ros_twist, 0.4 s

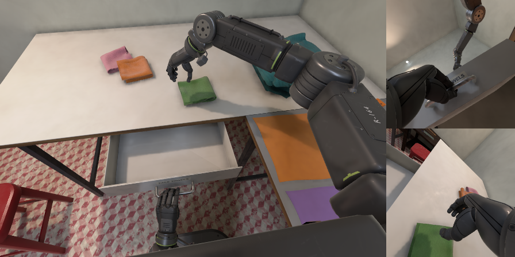R 625 -46 901, 5 -8 -100, 37 93 -5, 37, tips 13 15 104, 18 64 105, 3 64 105, -10 65 102, -23 66 92. L 302 17 712, 94 -25 -25, -26 0 -97, 0, tips 13 -35 104, 18 -42 105, 4 -37 103, -11 -38 103, -23 -41 92. Base. Head -9 54. Camera 128 -11 1302, 57 -9 -81, -15 -99 0

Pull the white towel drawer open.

right_twist: {linear: {x: 0.000, y: 0.000, z: 0.000}, angular: {x: 0.00, y: 0.00, z: 0.00}}
right_gripper: {position: 0.037}
right_thumb: {thumb_x: 0.000, thumb_y: 0.000, thumb_z: 0.000}
right_index: {index_x: 0.000, index_y: 0.000, index_z: 0.000}
right_middle: {middle_x: 0.000, middle_y: 0.000, middle_z: 0.000}
right_ring: {ring_x: 0.000, ring_y: 0.000, ring_z: 0.000}
right_little: {little_x: 0.000, little_y: 0.000, little_z: 0.000}
left_twist: {linear: {x: -0.025, y: 0.000, z: 0.000}, angular: {x: 0.00, y: 0.00, z: 0.00}}
left_gripper: {position: 0.000}
left_thumb: {thumb_x: 0.000, thumb_y: 0.000, thumb_z: 0.000}
left_index: {index_x: 0.000, index_y: 0.000, index_z: 0.000}
left_middle: {middle_x: 0.000, middle_y: 0.000, middle_z: 0.000}
left_ring: {ring_x: 0.000, ring_y: 0.000, ring_z: 0.000}
left_little: {little_x: 0.000, little_y: 0.000, little_z: 0.000}
cmd_vel: {linear: {x: 0.000, y: 0.000}, angular: {z: 0.000}}
head: {pan: 0.00, tilt: 0.00}
